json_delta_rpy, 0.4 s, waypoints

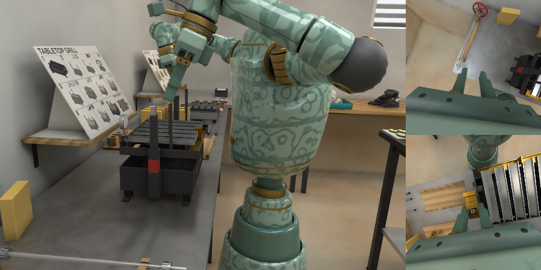R 327 -230 325, -27 8 -96, 26 96 0, 24. L 397 431 389, 39 2 -92, -10 -99 -7, 28. Base. Camera 440 1076 484, -16 -95 -27, -99 16 3

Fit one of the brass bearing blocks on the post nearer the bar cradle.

{"right": {"position": {"x": -0.6, "y": 0.1, "z": -4.4}, "rotation": {"roll": 0.0, "pitch": 0.1, "yaw": 0.0}, "grip": 0.00}, "left": {"position": {"x": -0.6, "y": 0.9, "z": 0.1}, "rotation": {"roll": 0.0, "pitch": 0.0, "yaw": -0.3}}, "base": {"forward": 0.3, "left": -0.2, "turn_left": 0.0}}
